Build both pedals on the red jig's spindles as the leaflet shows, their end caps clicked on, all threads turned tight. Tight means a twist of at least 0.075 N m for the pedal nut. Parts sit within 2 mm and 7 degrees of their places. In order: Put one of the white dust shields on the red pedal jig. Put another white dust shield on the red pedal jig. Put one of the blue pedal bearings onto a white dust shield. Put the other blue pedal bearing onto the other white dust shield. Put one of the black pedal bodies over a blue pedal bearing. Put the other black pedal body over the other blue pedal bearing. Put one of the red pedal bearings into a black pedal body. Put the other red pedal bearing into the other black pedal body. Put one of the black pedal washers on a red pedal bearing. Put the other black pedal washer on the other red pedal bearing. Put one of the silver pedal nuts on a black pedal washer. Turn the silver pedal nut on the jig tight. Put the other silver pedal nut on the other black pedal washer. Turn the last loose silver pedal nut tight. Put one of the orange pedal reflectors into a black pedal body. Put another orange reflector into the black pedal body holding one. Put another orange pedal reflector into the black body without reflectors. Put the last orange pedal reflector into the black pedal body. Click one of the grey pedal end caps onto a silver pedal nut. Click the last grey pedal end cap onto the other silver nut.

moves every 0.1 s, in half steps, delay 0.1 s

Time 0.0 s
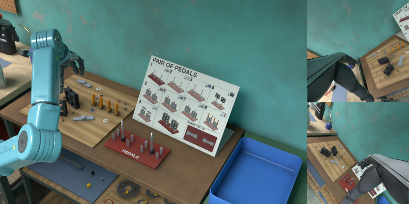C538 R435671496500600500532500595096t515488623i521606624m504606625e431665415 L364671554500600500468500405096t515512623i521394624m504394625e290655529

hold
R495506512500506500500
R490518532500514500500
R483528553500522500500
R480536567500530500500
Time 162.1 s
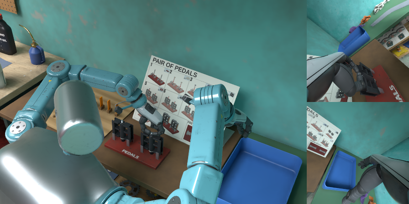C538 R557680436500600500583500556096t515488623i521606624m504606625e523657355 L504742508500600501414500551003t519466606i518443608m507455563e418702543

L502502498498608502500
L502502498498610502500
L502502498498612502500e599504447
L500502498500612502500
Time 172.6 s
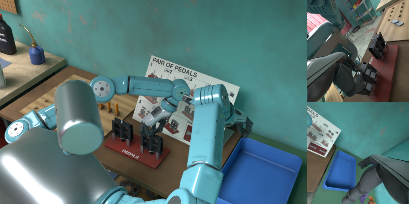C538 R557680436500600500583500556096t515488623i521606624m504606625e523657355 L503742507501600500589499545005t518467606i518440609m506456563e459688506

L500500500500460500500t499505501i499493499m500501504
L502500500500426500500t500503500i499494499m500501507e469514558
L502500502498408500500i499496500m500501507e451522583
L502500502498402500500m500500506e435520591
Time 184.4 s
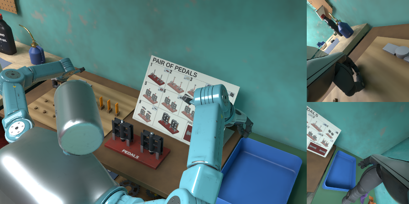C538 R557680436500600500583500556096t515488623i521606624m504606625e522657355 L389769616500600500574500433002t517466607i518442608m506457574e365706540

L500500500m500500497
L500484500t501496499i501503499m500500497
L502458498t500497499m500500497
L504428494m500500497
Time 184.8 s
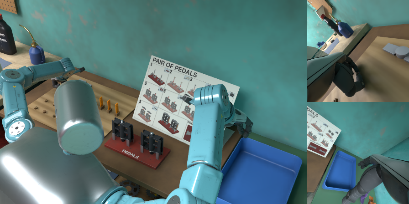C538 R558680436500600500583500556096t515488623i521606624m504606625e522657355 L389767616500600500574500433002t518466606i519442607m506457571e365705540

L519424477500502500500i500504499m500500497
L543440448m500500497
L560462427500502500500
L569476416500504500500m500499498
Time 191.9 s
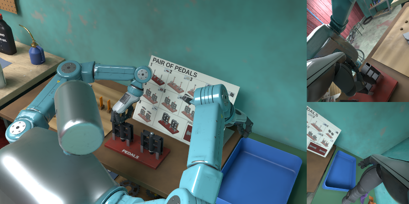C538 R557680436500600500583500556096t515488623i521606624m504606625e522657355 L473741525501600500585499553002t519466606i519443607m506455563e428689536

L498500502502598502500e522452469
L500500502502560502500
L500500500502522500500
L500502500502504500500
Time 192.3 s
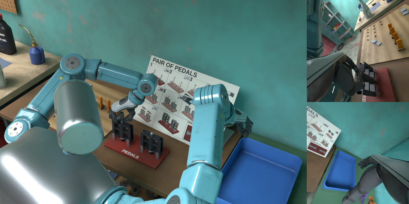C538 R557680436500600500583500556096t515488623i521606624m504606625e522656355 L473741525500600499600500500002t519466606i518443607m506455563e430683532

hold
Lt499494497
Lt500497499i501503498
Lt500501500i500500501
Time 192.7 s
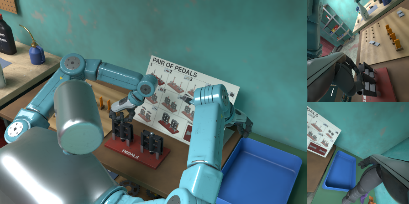C538 R557680436500600500583500556096t515488623i521606624m504606625e522656355 L473741525500600500600500500002t518466606i519443607m506455563e431683532

Li500499500
Lt500502500i500498500
L502500500500472500500t500503500i500498499
Re500502500 L502500500500428500500t500504500i499496500e494506508
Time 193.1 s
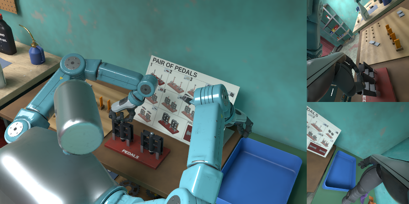C538 R557680436500600500583500556096t515488623i521606624m504606625e522656355 L473742525500600500600500507006t519468606i519441607m506455563e431684532

L502500502500398498500t499504500i499495500m500501505
Re500502500 L502498502500390498500t499502500m500502507e467506520
L502500500498390500500t499500500m500502507
Re500500500 L502500500498390500500m500500506e441500525
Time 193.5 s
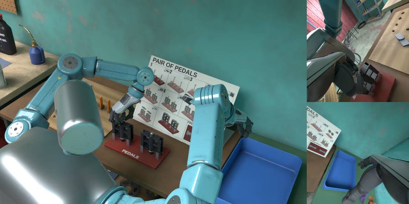C538 R557680436500600500583500556096t515488623i521606624m504606625e522657355 L473742525500600501568499574010t518472606i518436607m506457569e424685536

L502500502500388500500i500499501m500500505e424512534
L502498502500388500500e410532537
L500500502498390500500m500500502
L500500504500390498500
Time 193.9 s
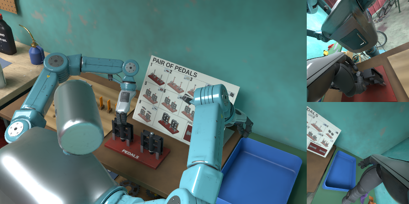C538 R557680436500600500583500556096t515488623i521606624m504606625e522656355 L474742525499600500494500600010t518471606i518435608m506457574e407689543

L500500502500388498500
L500500502500388498500
L498498502500392498500e413468483
L498498502500396498500
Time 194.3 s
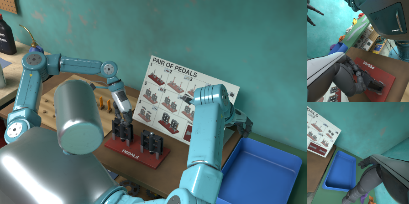C538 R557680436500600500583500556096t515488623i521606624m504606625e522657355 L474742526499600500424499565010t518471606i518435608m506457574e387686542

L498498500500404498500
L498498500500416498500e472434462
L498498500500426498500
L498500500500430500500e506428456
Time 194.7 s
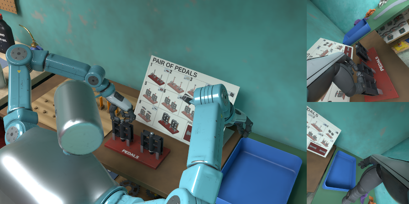C538 R557680436500600500583500556096t515488623i521606624m504606625e522657355 L473741526500600500400500508010t518471606i518435608m506457574e381673534

L498500500500432500500e514450467
L498500500500432500500e515474485
L500500500500430500500e520494501
L500500500500416500500e537508514
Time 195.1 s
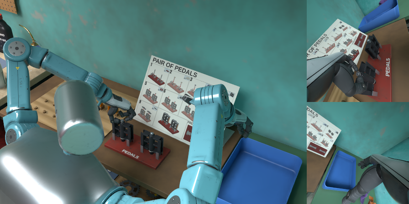C538 R557680436500600500583500556096t515488623i521606624m504606625e522657355 L473741526499600500408499460010t518471606i518435608m506457574e384666530

L500500500500398498500e563518522
L500498500500390498500e585520519
L498498498500388500500
L498500498500388500500
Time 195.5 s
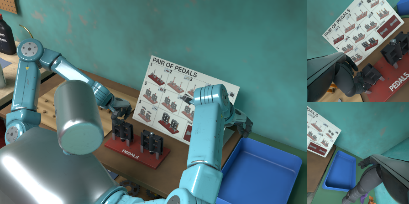C538 R557680436500600500583500556096t515488623i521606624m504606625e522657355 L473741526500600499460500408010t518471606i518435608m506457574e400668533

L498500496500386500500
L498500496500386502500
L498502496500392502500e586492463
L500502496500428502500
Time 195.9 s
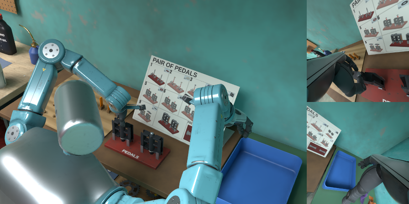C538 R558680436500600500583500556096t515488623i521606624m504606625e522657355 L472741526500600500538500408010t518471606i518435608m506457574e420665526

hold
hold
L500500502500500500500
hold
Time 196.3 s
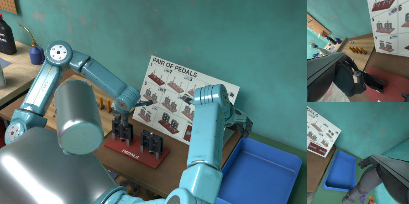C538 R557680436500600500583500556096t515488623i521606624m504606625e522657355 L472741525500600500550500413010t518471606i518435608m506457574e422665525

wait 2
Lt500495500i500505500
hold
Li501505500
Li501506500
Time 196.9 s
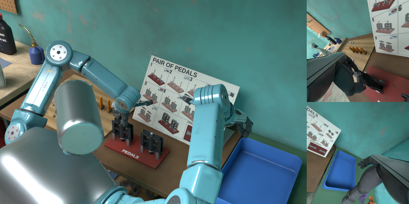C538 R557680436500600500583500556096t515488623i521606624m504606625e522657355 L472741525500600500550500413005t518467606i518439608m506457574e422665525

Lt500503500i501505500
L500500502500506500500i500506500
L500500502500544500500t500500499i500502498e470492506
L500500502500586500500t501495498i501504497m500500497
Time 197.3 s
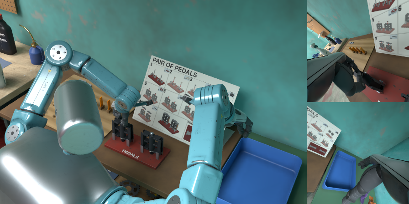C538 R557680436500600500583500556096t515488623i521606624m504606625e522657355 L472741526500600500546500411004t518469606i518443609m506457574e420665525

L500500500500608500500t501492497i502505495
L502500502500612500500t500494497i501506496m500500497e402516539
L502500502500612500500t500493497i501507496m500500497
L502500502500610500500m500500497e390542538
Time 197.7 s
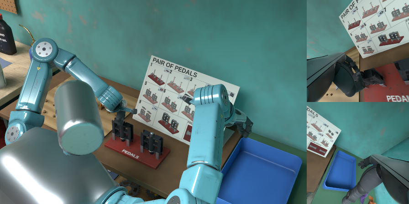C538 R557680436500600500583500556096t515488623i521606624m504606625e522657355 L473741526500600500471500404002t518467606i519443608m507457571e401668533

L502500502498610500500m500500497
L502500500500610500500m500500497
L502500500500602500500e427552518
L502500500500592500500m500500497
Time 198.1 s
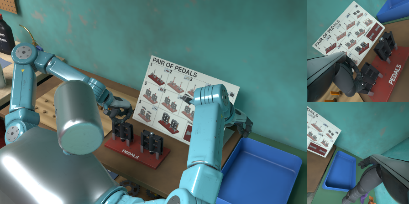C538 R557680436500600500583500556096t515488623i521606624m504606625e522657355 L473741526500600500412500453002t518466606i519443608m507457567e382679538

L502500500498586500500
L502500500498586500500e491566524
L502500500500590500500m500499498e510588533
L502500500500598500500e530586530
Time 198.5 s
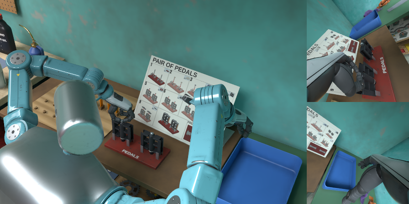C538 R557680436500600500583500556096t515488623i521606624m504606625e522657355 L474741526500600500401500514002t518466606i519443608m507457565e380692543

L502500500500606500500
L502500498500612500500
L500502498500614500500e590518509
L500502498500614500500
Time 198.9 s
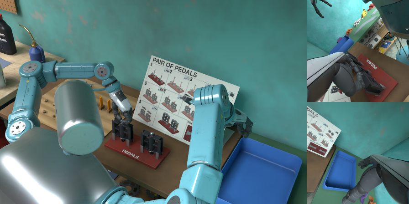C538 R557680436500600500583500556096t515488623i521606624m504606625e522657355 L474741526500600500438500579002t518466606i519442608m507456563e393701546

L500500498500614502500
L498502498500612502500e605496486
L498502498502612502500e597484477
L498500498502614502500
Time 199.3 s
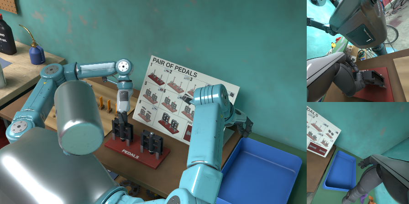C538 R557680436500600500583500556096t515488623i521606624m504606625e522657355 L474741525501600499514501599002t518466606i518442608m507456563e414701544

L498500500502614502500e578472468
L498502500502612500500e562436461
L498500500504612500500e551416455
L498500500504612500500e538422456
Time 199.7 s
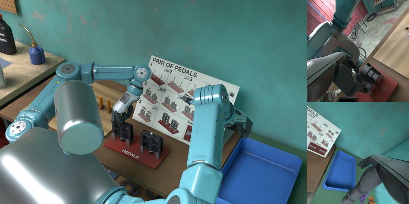C538 R557680436500600500583500556096t515488623i521606624m504606625e522656355 L473741525501600499581500559002t518466606i518442608m507456563e427691537

L498500502502608502500e526438461
L498500502502572502500
L500500502502530502500e505482488
hold
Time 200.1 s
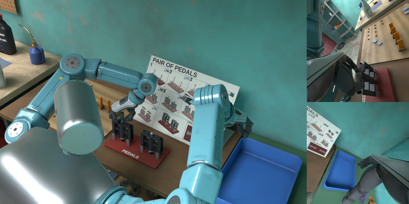C538 R557680436500600500583500556096t515488623i521606624m504606625e522657355 L473741525500600499600500501002t518466606i518442608m507456563e431682532

hold
Lt501495497i501506497
Lt500498499i500502499
Lt500501500i500499500
L500500500500494500500
L500500500500456500500t500503500i500498500
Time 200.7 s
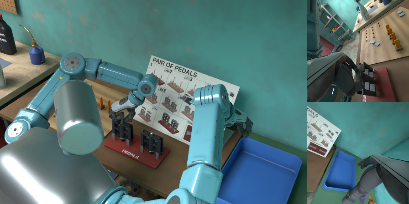C538 R557680436500600500583500556096t515488623i521606624m504606625e522657355 L473741525500600500600500500003t517466606i518441608m507456563e431682531

L502500500500414500500t500503500i500498500e489508509
L502500500500392500500t500506501i499494500m500500501
L502500500500390500500t500503500m500501505e463504520
L502502502500390500500m500502507
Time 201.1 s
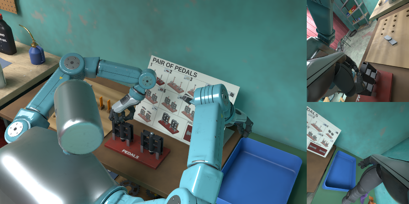C538 R557680436500600500583500556096t515488623i521606624m504606625e522656355 L473741525500600500582500557010t517471606i518437608m507456564e426684535

L504500502500388500500m500501507
L502500502498388498500m500500506e416528541
Re500504502 L500500502500388498500e402538541
L500500504500388500500
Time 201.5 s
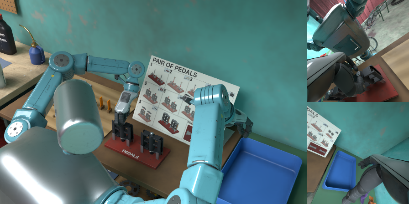C538 R558681436500600500583500556096t515488623i521606624m504606625e522657355 L474742525500600501516500599011t518472606i517435608m507457572e410688542

L500496502500390498500m500499501e397496510
L498498502500390498500
L498500502500390498500e402474489
L498500502500392498500e417474483
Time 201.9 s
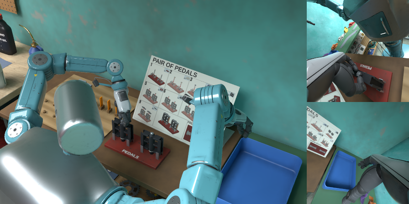C538 R557680436500600500583500556096t515488623i521606624m504606625e522657355 L474742526499600501440499580011t518472606i517435608m507456574e390686542

L498498500500398498500
L500498500500410498500
L500498500500422498500
L498500500500428498500
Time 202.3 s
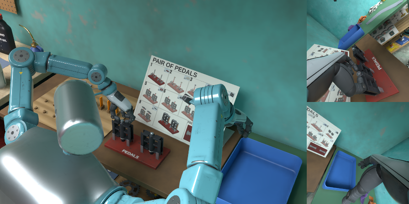C538 R557680436500600500583500556096t515488623i521606624m504606625e522657355 L474741526499600500403499522011t518472606i517435608m507456574e381677537

L496500500500430498500e504442464
L498500498500430500500e511464479
L500500500500430500500e518488495
L500500502500422500500e530504510
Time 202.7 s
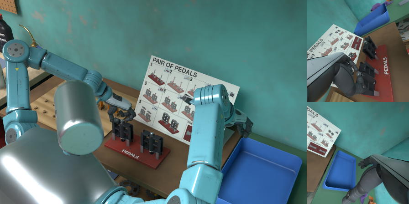C538 R557680436500600500583500556096t515488623i521606624m504606625e522657355 L473742526500600500404500473011t518472606i517435608m507456574e383669532

L498500500500406500500e553514519
L498498500500392498500e579514516
L500500498500388498500
L500500498500388500500
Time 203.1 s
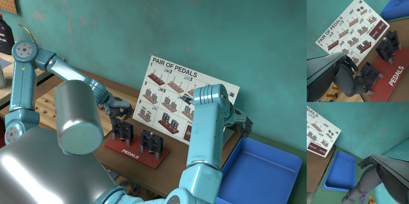C538 R557680436500600500583500556096t515488623i521606624m504606625e522657355 L473741526500600500443500418011t518472606i517435608m507456574e397670534

L498500496500388502500
L498500496500386502500e604480462
L498502498500386500500
L500502496500408500500e568488464
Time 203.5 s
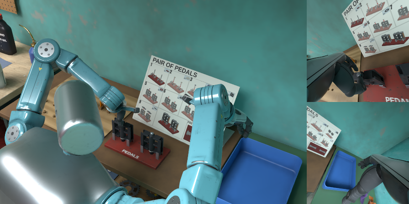C538 R557680436500600500583500556096t515488623i521606624m504606625e522656355 L473741526501600500520500402011t518472606i517435608m507456574e418666527

L500502496500452502500
L500498498500486502500
hold
L500500502500500500500
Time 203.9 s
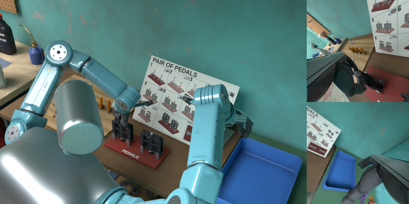C538 R557680436500600500583500556096t515488623i521606624m504606625e522656355 L472741525500600500550500413011t517472606i517435608m507456574e422665524

hold
L500500500
Lt500498500i500503499
Lt500495500i501506499
hold
Li501505500
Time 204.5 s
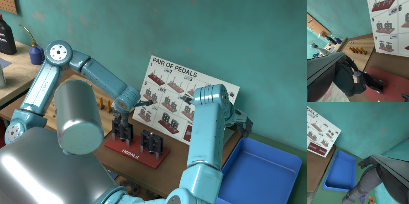C538 R557680436500600500583500556096t515488623i521606624m504606625e522657355 L472741526500600500550500413007t518469606i518438608m507456574e422665524

Lt500498500i500505500
Lt500503500
L500500500500504500500t500502500i500501500
L500500502500540500500t500498498i500502498m500500499
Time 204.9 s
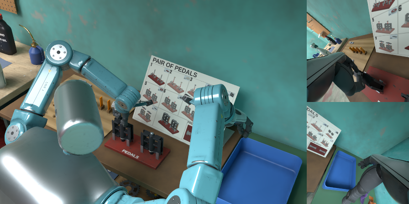C538 R557680436500600500583500556096t515488623i521606624m504606625e522657355 L472741526500600500550500413004t517468606i518442608m507456574e422665524

L502500502500582500500t501494498i501504497m500500497
L500500502500606500500t501493497i501506496e416502531
L500500502500612500500t501495498i501506497m500500497
L502502502500612500500t500494497i501507497m500500497e394528540
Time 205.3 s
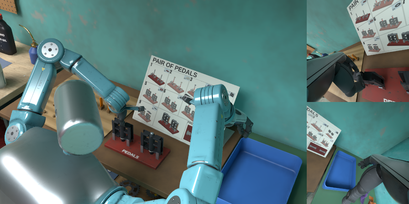C538 R557680436500600500583500556096t515488623i521606624m504606625e522657355 L472741526500600500493500400003t518467606i518442607m507456571e407666530

L502502502498612500500m500500497
L502502502498610500500t501494497m500500497e392554534
L502502502500610500500
L502502502500602500500m500500497
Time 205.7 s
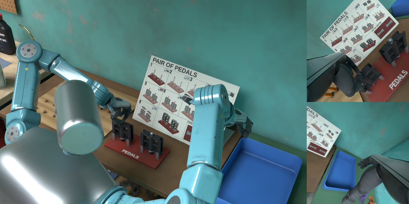C538 R557680436500600500583500556096t515488623i521606624m504606625e522657355 L473741526500600500423500436002t517466606i518443607m507456568e386676537

L502502502500592500500e451546513
L502502500498586500500
L502502500498586500500m500500497e489566523
L502502500498590500500e508588533
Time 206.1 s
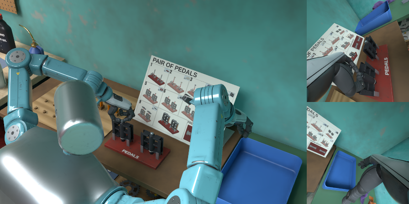C538 R557680436500600500583500556096t515488623i521606624m504606625e522657355 L473741526500600501400500497002t518466606i518443608m507456565e379687541

L502502500500598500500e528586530
L502502500500606500500
L502502498498610502500
L500502498498612502500
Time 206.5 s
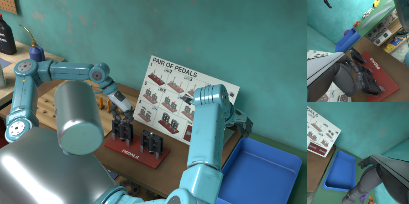C538 R558680436500600500583500556096t515488623i521606624m504606625e522657355 L474741526500600501423500563002t518466606i518442608m507456563e388700546

L500502498500614502500e598514503
L500502498500614502500
L500502498500612502500e603494486
L498502498500612502500
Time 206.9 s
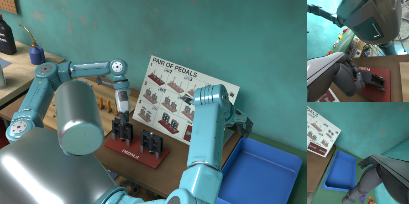C538 R558680436500600500583500556096t515488623i521606624m504606625e522657355 L474741525501600500492500600002t518466606i518442608m507456563e409702545

L498502498502612502500e592488473
L498502498502612502500e580470468
L498502500502612502500e564440462
L498502500502612502500e555422455
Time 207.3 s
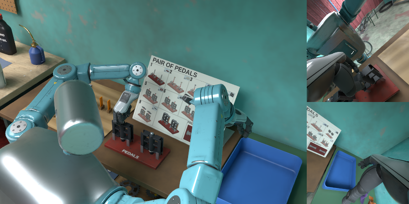C538 R557680436500600500583500556096t515488623i521606624m504606625e522657355 L474741525501600500566499575002t518466606i518442608m507456563e425695539

L498502502502612502500e538424456
L496502502500610500500e524442465
L498502502500576502500
L500502502500534502500
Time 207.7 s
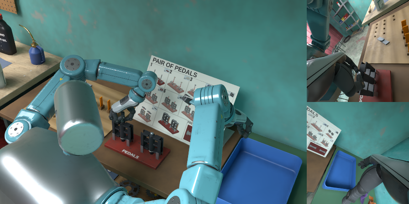C538 R558680436500600500583500556096t515488623i521606624m504606625e522657355 L473741525500600500600500507002t518466606i518442608m507456563e430684532

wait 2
Lt500496498m500499500
Lt500498499i501503499
Lt500501500i500499500m500501500
L500502502500492498500m500501500
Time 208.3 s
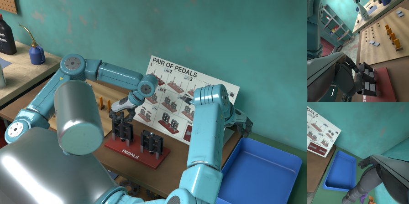C538 R557680436500600500583500556096t515488623i521606624m504606625e522657355 L473741525500600500600500499002t518466606i518442608m507455563e431684532

L500502500500454498500t500502500i499498500e498500502
L502502498500412500500t500503501i499497500
L504500500500392500500t500506502i499495500m500500501e479508513
L502500502500390500500t500505500i499495499m500500505
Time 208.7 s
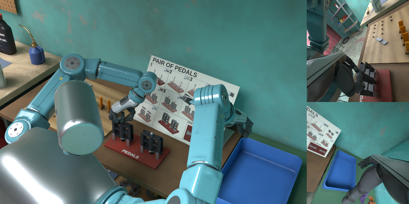C538 R558680436500600500583500556096t515488623i521606624m504606625e522657355 L473742525500600500592500540006t518469606i518439608m507456563e428685534

L502498502500388500500t500502500i500496500m500501506e447502523
Re504502500 L502500500498388500500i500498500m500500506
L502500502498390500500m499500506e418520537
Re502506502 L500502502500390500500m499499505e404542541
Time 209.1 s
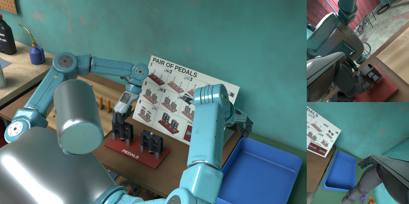C538 R557680436500600500583500556096t515488623i521606624m504606625e523657355 L474742525500600501535499594011t518472607i518435608m507457569e415686540

L500500504500388498500m500500504
L500496502500388498500m500500502
L500498502500388498500e400482498
L500500502500390498500
